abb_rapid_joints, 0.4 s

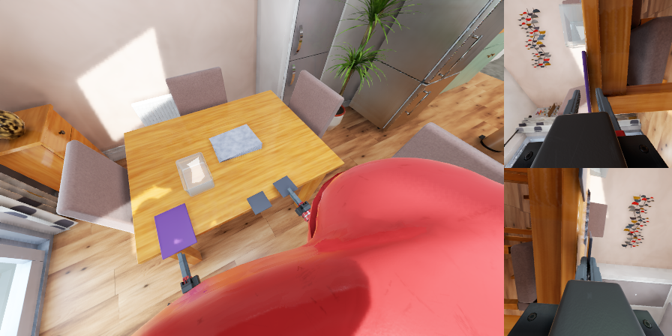R joints -34 -11 16 9 44 24 -70, 419 -395 23, 100 8 0, 0 0 100, 4. L joints -46 -12 -1 17 -130 -24 66, 370 200 3, 100 2 0, 0 0 -100, 30. Torso joints 739. Camera 145 -33 834, 50 -25 -83, -45 -89 0
T_ROB_R: MoveAbsJ [-33.5,-11.2,16.3,9.1,44.4,23.9,-70.2], vmax, fine, tool0;
T_ROB_R: g_MoveTo 3.8;
T_ROB_L: MoveAbsJ [-46.4,-11.7,-1.2,16.5,-130.5,-23.6,65.6], vmax, fine, tool0;
T_ROB_L: g_MoveTo 30.0;
Set_torso [738.9];

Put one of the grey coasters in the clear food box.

T_ROB_R: MoveAbsJ [-11.3,-13.0,22.6,20.5,48.9,13.0,-88.6], vmax, fine, tool0;
T_ROB_R: g_MoveTo 0.0;
T_ROB_L: MoveAbsJ [-46.4,-11.8,-1.2,16.6,-130.4,-23.6,65.5], vmax, fine, tool0;
